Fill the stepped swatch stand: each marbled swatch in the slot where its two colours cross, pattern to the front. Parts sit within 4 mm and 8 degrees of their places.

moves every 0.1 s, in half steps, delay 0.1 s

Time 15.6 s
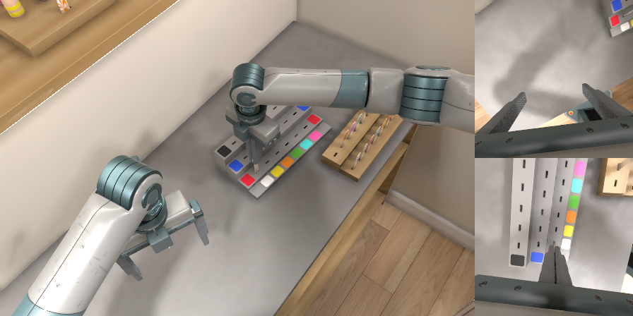C556 R489723396501600500571500429001e572652379 L448692321500600500588500547128e413639245

hold
hold
R503506497502500501500
R502480496503500497500
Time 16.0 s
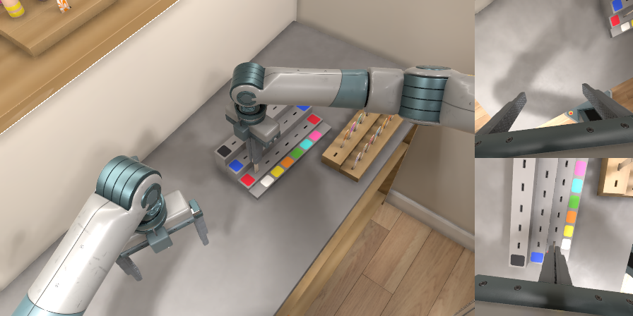C556 R489723396501600500571499430001e572652379 L448692321500600500588500547128e413639245

R499458497508500493500
R495440496511500490500
R499452493
R502474495506500496500
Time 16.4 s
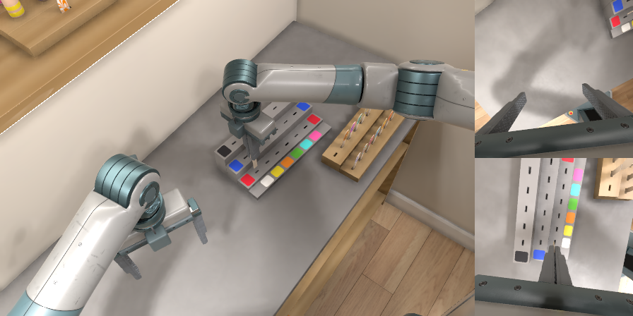C556 R488717396505600504571499430001e570650380 L447692322500600500588500547128e413639245

hold
hold
hold
R503518499
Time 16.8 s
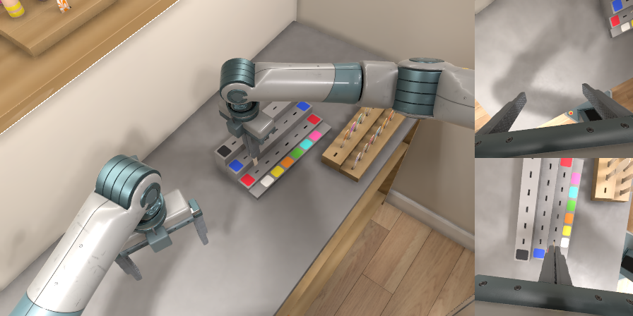C556 R488715395506600506571500430001e569648380 L448692321500600500588500547128e413639245

R503534497
R506544496
R505540498499500502500
R506532501496502505500
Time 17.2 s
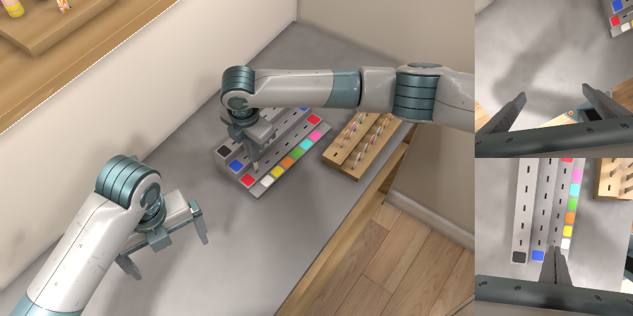C556 R488721395506600506571500430001e569650379 L448692321500600500588500547128e413639245

R505524502494502508500
R506522505491500509500
R506520505491500509500
R505514502494500508500
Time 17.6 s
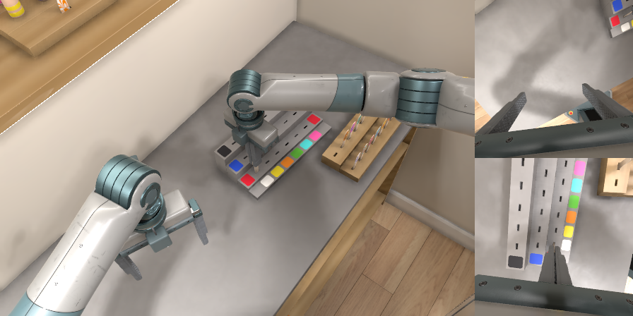C556 R489726395503600502571499429001e571653378 L448692321500600500588500547128e413639245

hold
hold
hold
R500500500500500500527
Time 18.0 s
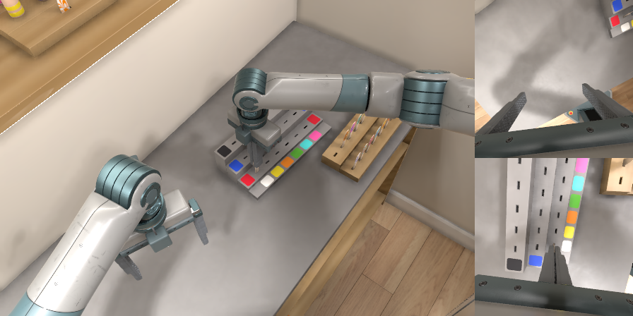C556 R489727396500600500571500429001e573654378 L448692321500600500588500547128e413639245

hold
hold
hold
R503492497
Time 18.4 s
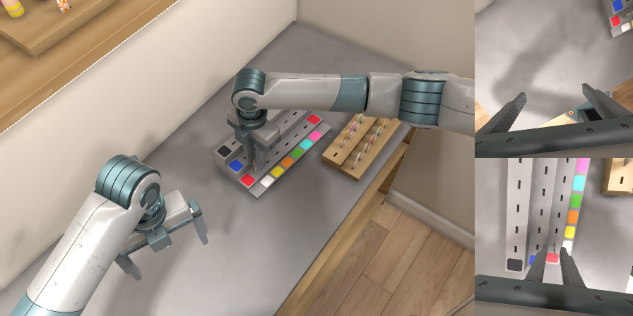C556 R489728396500600499571500429028e572654378 L448692321500600500588500547128e413639245

R505472498e500484511
R507452499
R517442506
R533446509
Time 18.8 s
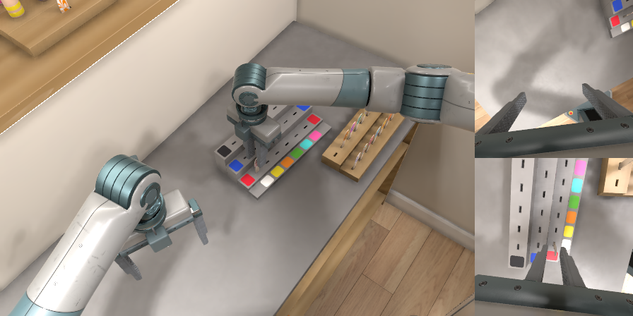C556 R489722396500600500571500429028e573652380 L448692321500600500588500547128e413639245

R566458519500498500500
R595466528
R619476534500496500500
R628480536498496499500
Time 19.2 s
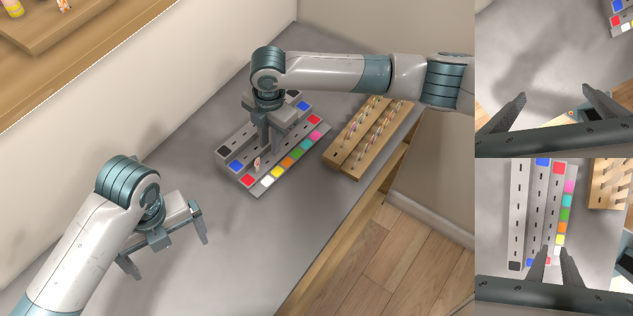C556 R501715400500600500571501430028e583651385 L448692321500600500588500547128e413639245

R630484537498496499500
R632488538498496499500
R630490537498494499500
R632490538498494499500
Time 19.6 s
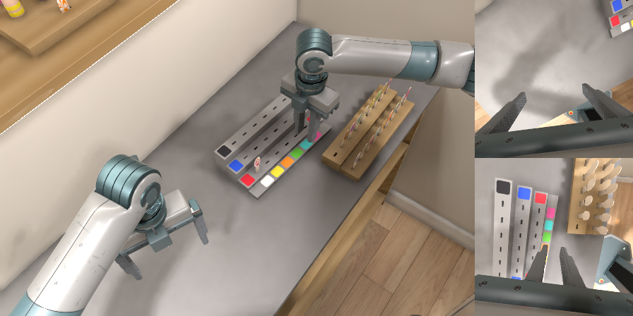C556 R524713406499600500573500432028e605651391 L448692321500600500588500547128e413639245

R632492538501494498500
R631492540501494498500
R629496539
R629498539498496499500
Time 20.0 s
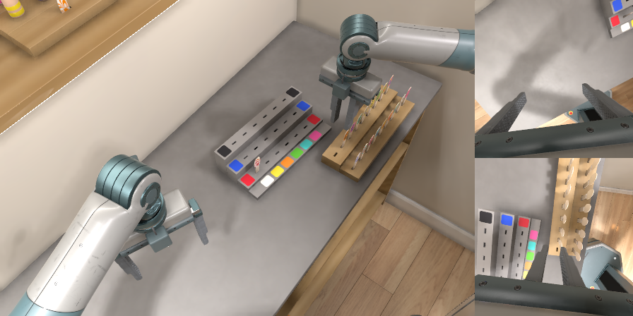C556 R547712414500600500576500435028e627649392 L448692321500600500588500547128e413639245

R625502535498496499500
R614502534
R591508526500498500500
R568510520
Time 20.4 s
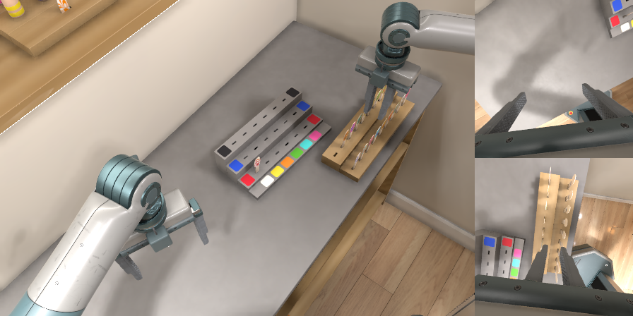C556 R568712420500600500577500436028e646645390 L448692321500600500588500547128e413639245

R540508509
hold
hold
hold
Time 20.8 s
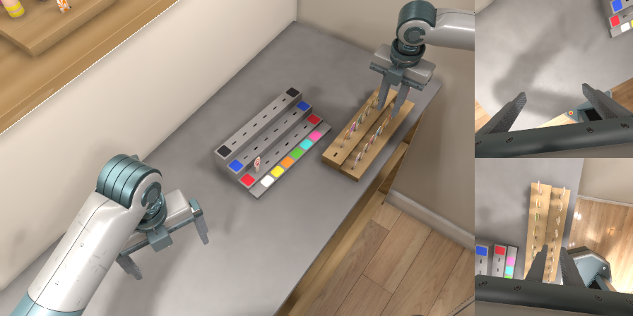C556 R575713422500600500577500436028e653644389 L448692321500600500588500547128e413639245

R499530497
R499558497
R501576498
R500566500
R501542498
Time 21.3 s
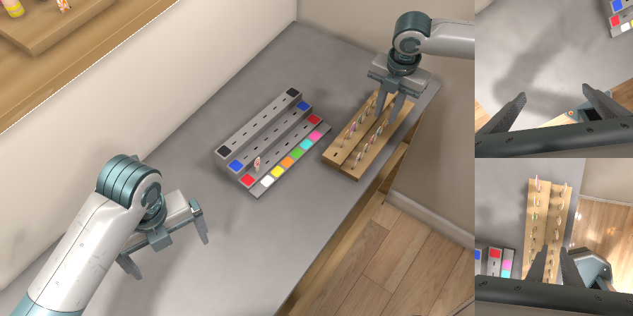C556 R574721422500600499577499436028e652647387 L448692321500600500588500547128e413639245

R501518498
hold
hold
hold
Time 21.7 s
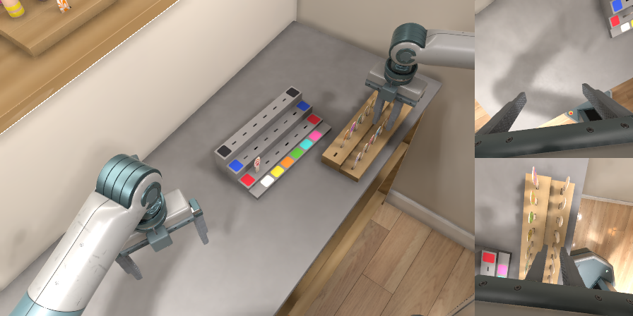C556 R574727422500600500577500436028e651649386 L448692321500600500588500547128e413639245

R501498498500500500472
hold
hold
hold
R501494498
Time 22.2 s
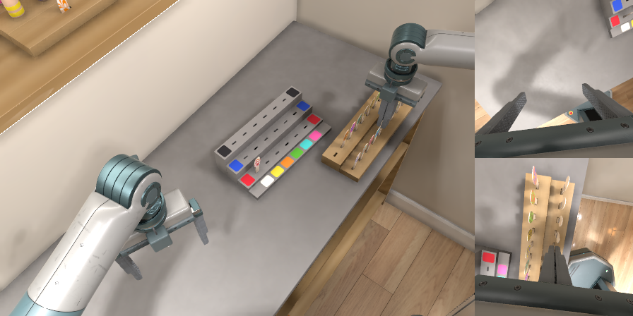C556 R574727422500600500577500436001e651649386 L448692321500600500588500547128e413639245

R501476498
R502452501
R502420501
R500398500
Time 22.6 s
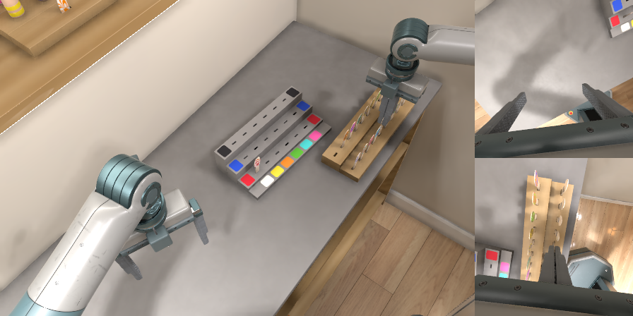C556 R574722422500600500577500436001e651648387 L448692321500600500588500547128e413639245

R493390497
R480396491
R452416485e458472529
R421436480501502498500
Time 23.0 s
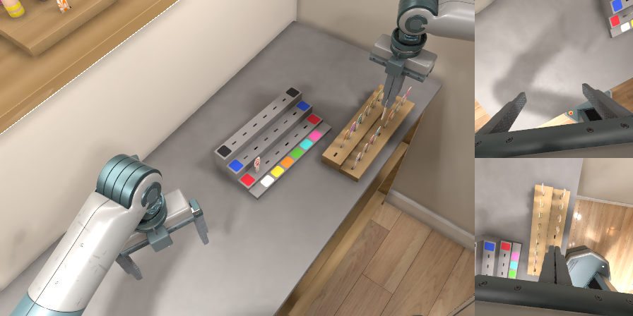C556 R572704421500600500577500436001e652641390 L448692321500600500588500547128e413639245

R394462472
R380482470503504497500
R375500465503504497500
R375510465503506497500
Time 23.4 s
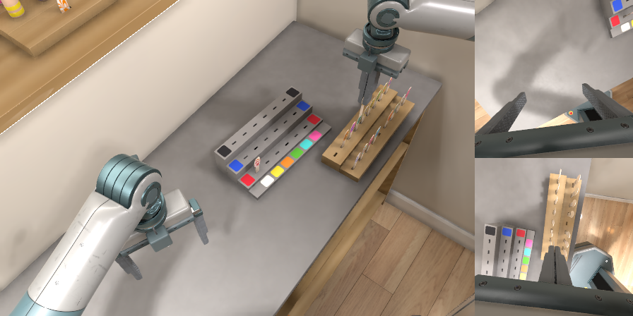C556 R554698417501600501576500435001e638640395 L448692321500600500588500547128e413639245

R377516466503506497500
R377522466503506497500
R377526466505506498500
R377532466505506498500
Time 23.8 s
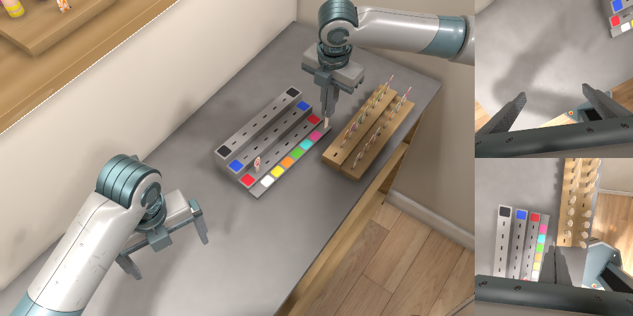C556 R532701411504600502574499432001e615644396 L448692321500600500588500547128e413639245

R378534469505504498500
R382538471505504498500
R388540471
R400540472503504499500
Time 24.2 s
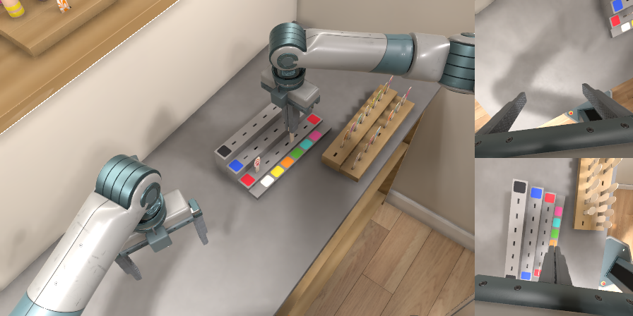C556 R510708406506600505572499430001e593646391 L448692321500600500588500547128e413639245

R424538479
R448532485
R475520493
R491508496
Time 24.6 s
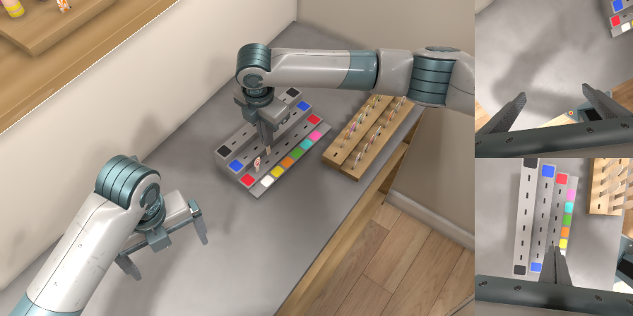C556 R496715402507600505571499429001e577647385 L448692321500600500588500547128e413639245

hold
hold
R503498499
R503502499
R503518499
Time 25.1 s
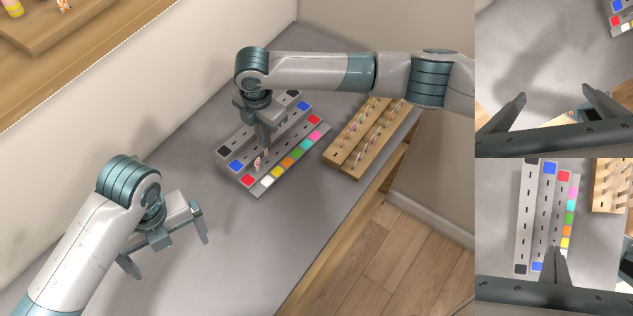C556 R495715402507600506571499429001e575647384 L448692321500600500588500547128e413639245

R503534497
R503542497
R503538499
R504530500498500505500
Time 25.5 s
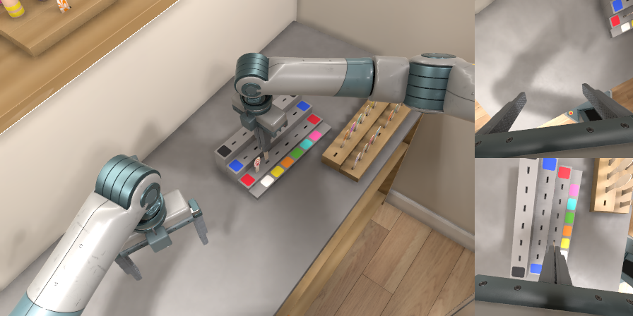C556 R495720402507600505571499429001e575649383 L448692321500600500588500547128e413639245

R506524501494500508500
R507524503491500511500
R506524505491500509500
R505512504494500508500
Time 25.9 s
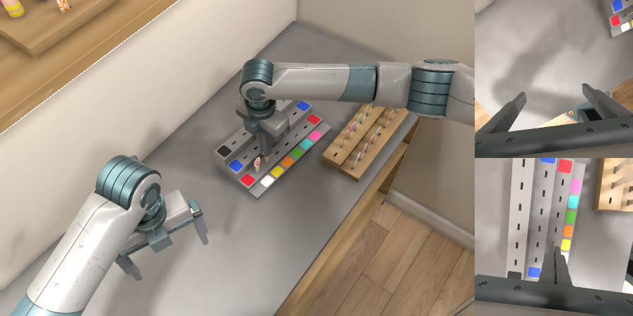C556 R496725402503600502571499429001e577652382 L448692321500600500588500547128e413639245

hold
hold
R501498498
hold
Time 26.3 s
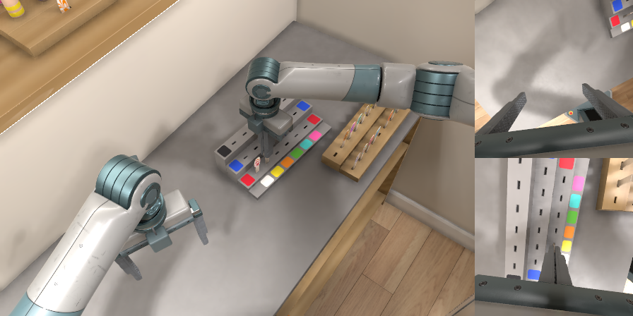C556 R496727403500600499571500429001e579653382 L448692321500600500588500547128e413639245

R501498498500500500527
hold
hold
hold
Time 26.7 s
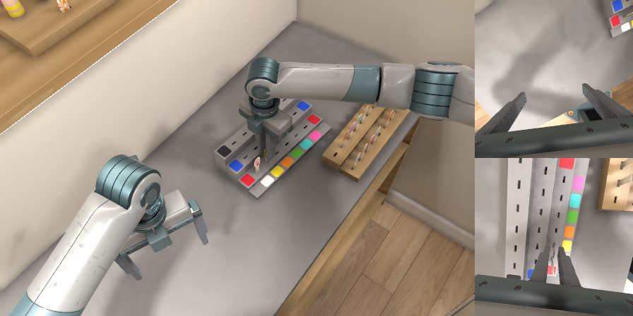C556 R496727403500600499571499429028e579653382 L448692321500600500588500547128e413639245

R503494499
R503476499
R504454500
R516442503
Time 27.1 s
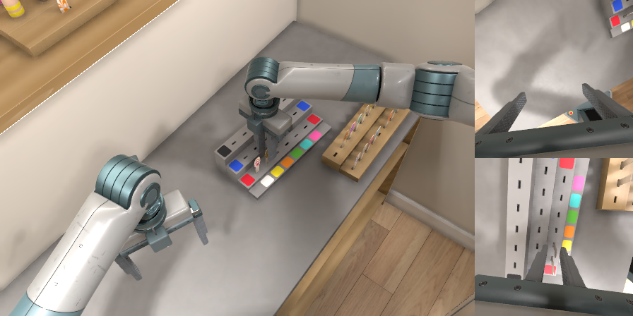C556 R496726403500600499571500429028e579653382 L448692321500600500588500547128e413639245

R535446509
R566458519
R593466527500498500500
R614476534500496500500e605492534
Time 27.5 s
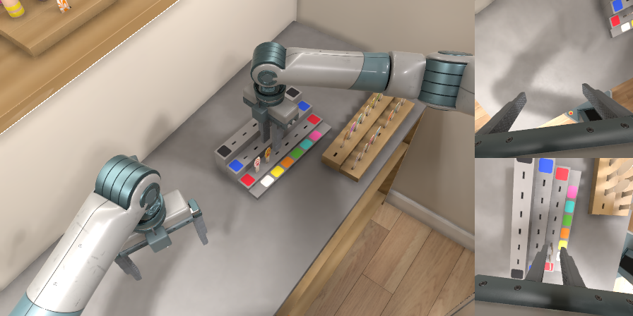C556 R501717404500600500571500429028e585650386 L448692321500600500588500547128e413639245

R626480537
R628484536498496499500
R628486536498494499500
R628490536
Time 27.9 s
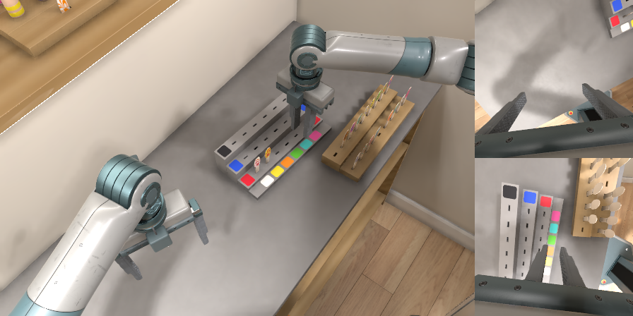C556 R522713411500600500572500431028e605649392 L448692321500600500588500547128e413639245

R629490539500494500500
R629492539
R630494537500494500500
R628496536
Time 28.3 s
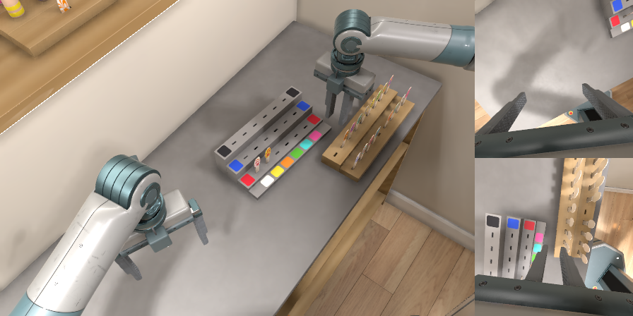C556 R544712418499600500575501433028e626647393 L448692321500600500588500547128e413639245

R628496538498496499500
R620500535498496499500
R612504533
R590508525
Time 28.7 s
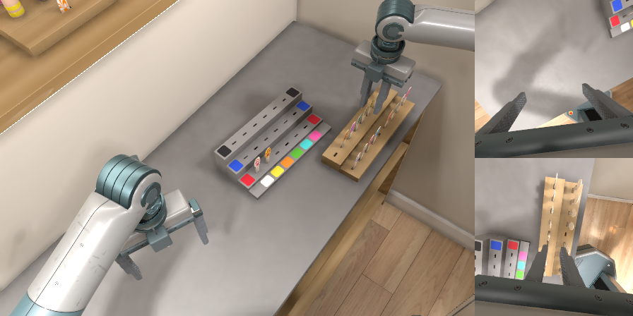C556 R566712424500600500576500435028e645644391 L448692321500600500588500547128e413639245

R566510519501498498500
R538510508
hold
hold
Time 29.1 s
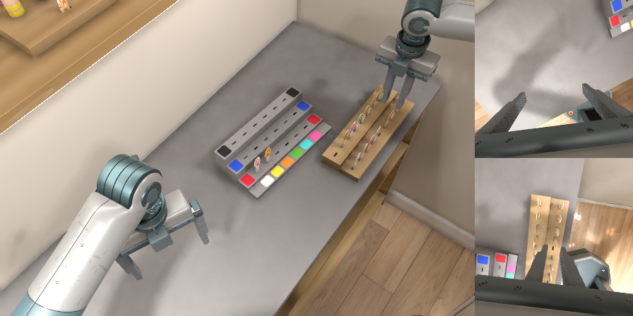C556 R579713428500600500577500437028e655642389 L448692321500600500588500547128e413639245

hold
hold
hold
R500528500
R500556500
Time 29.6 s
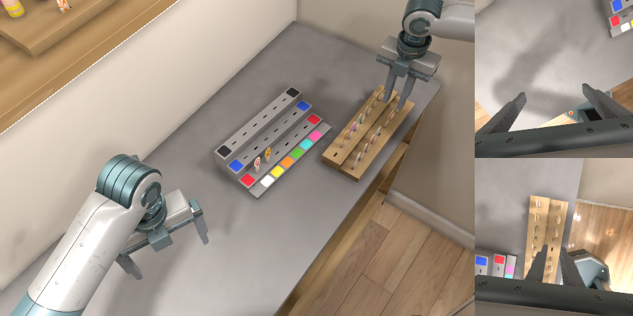C556 R580714428500600500577500437028e655642389 L448692321500600500588500547128e413639245

R501574498
R499566497
R501542498
hold
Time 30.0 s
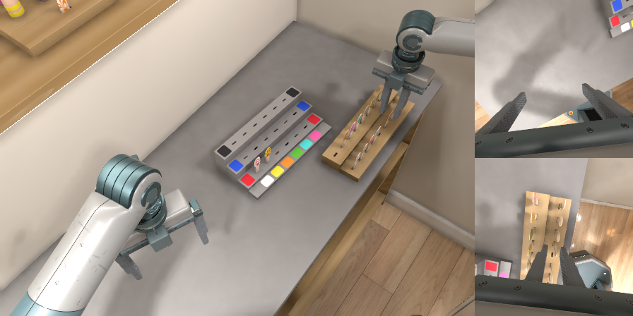C556 R580726429501600499577499437028e653646387 L448692321500600500588500547128e413639245

hold
hold
R501498498500500500472
hold
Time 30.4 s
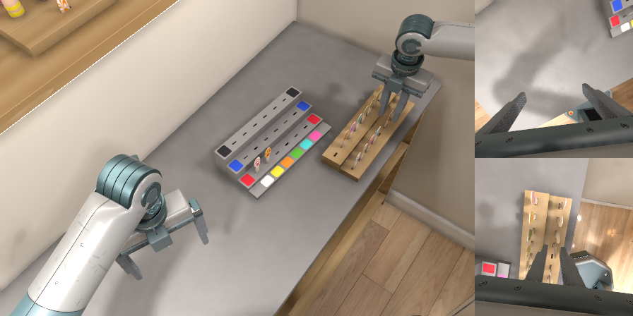C556 R580727428500600500577499437025e653647387 L448692321500600500588500547128e413639245

hold
hold
R501494498
R501476498
R501452498
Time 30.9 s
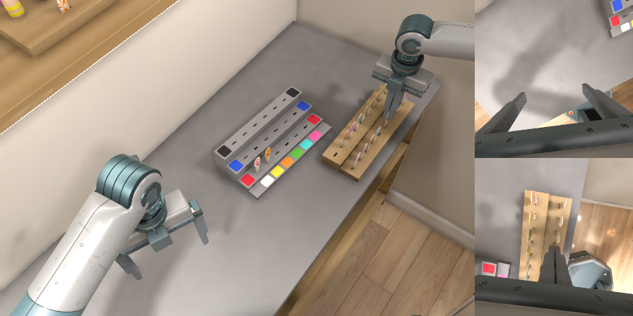C556 R580727428501600499577499437001e653647387 L448692321500600500588500547128e413639245

R501422498
R501400498
R495390498
R483396494
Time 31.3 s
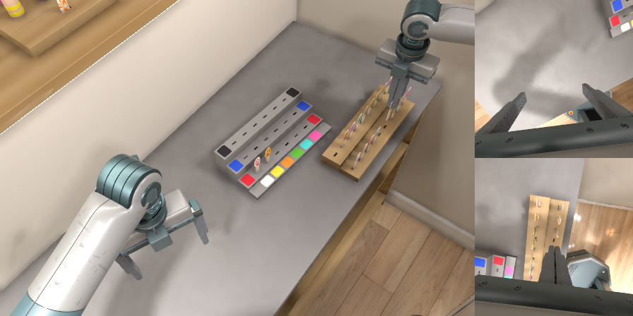C556 R580713429500600500577500437001e655643389 L448692321500600500588500547128e413639245

R455414488500502500500
R426434480e438484529
R399462472501502498500
R384480470503504497500
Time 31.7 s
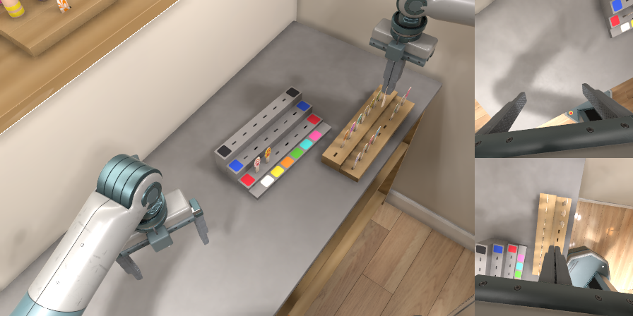C556 R571699426500600500577500436001e650638392 L448692321500600500588500547128e413639245

R377498466503504497500
R374508467503506497500
R377518466503506497500
R377524466503506497500
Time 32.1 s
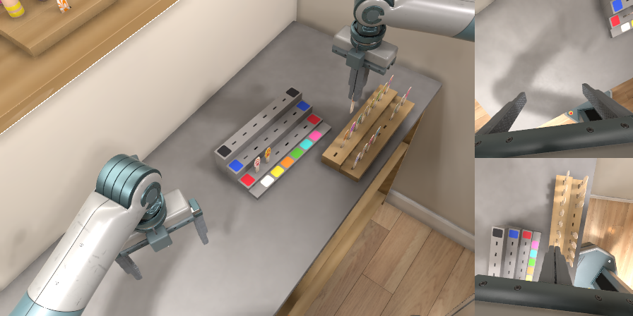C556 R549699421502600502575499434001e632640396 L448692321500600500588500547128e413639245

R379528467505506498500
R378530469505504498500
R382534469505504498500
R384538470503504497500
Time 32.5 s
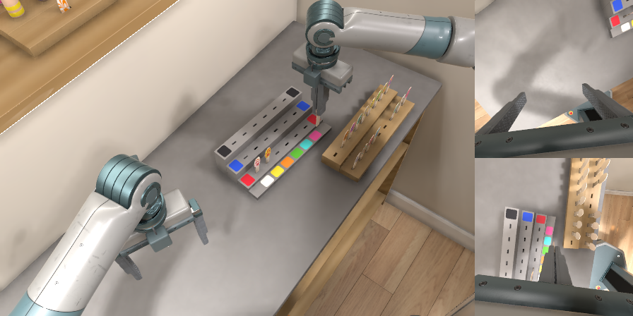C556 R527704416505600504573499431001e610643395 L448692321500600500588500547128e413639245

R392540471503504497500
R402540473504504500500
R424538479
R449532486
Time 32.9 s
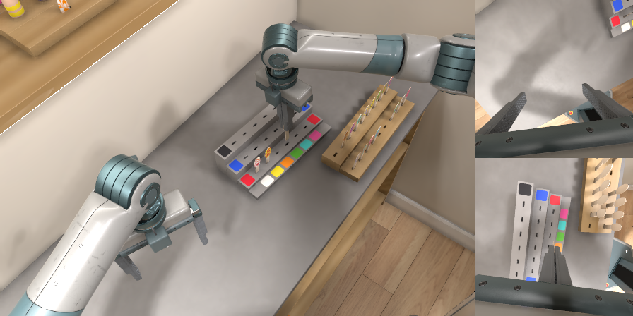C556 R508711411507600505571499429001e589645390 L448692321500600500588500547128e413639245

R475520493
hold
hold
R503498499
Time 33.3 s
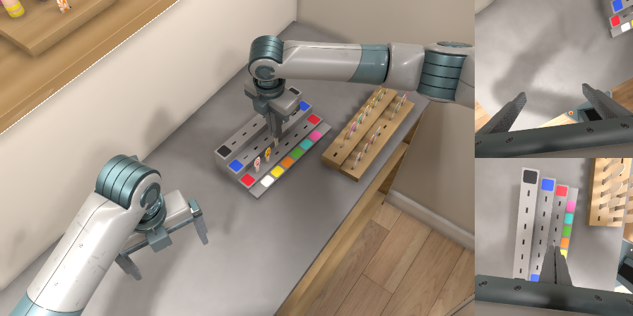C556 R503715410506600506571500429001e582647387 L448692321500600500588500547128e413639245

hold
R501502498
R502518496
R504534495
R504542495
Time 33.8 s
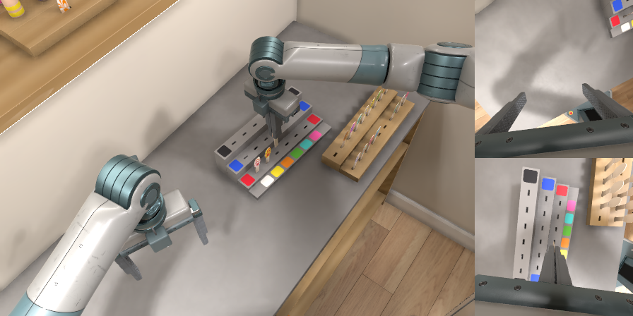C556 R502716409506600506571500429001e582647387 L448692321500600500588500547128e413639245

R504538500
R504530502497500503500
R505524502492500507500
R507524503491500511500
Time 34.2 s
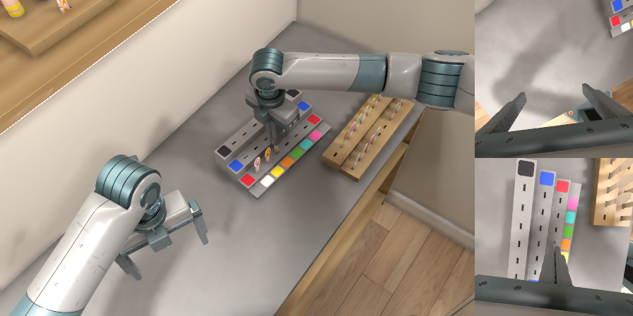C556 R503723409506600505571500429001e582650385 L448692321500600500588500547128e413639245

R507524503491500511500
hold
hold
hold
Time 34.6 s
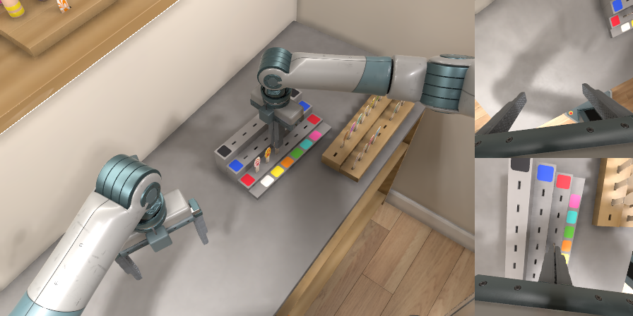C556 R504727410500600500571500429001e585652385 L448692321500600500588500547128e413639245

hold
hold
R503498499500500500527
hold
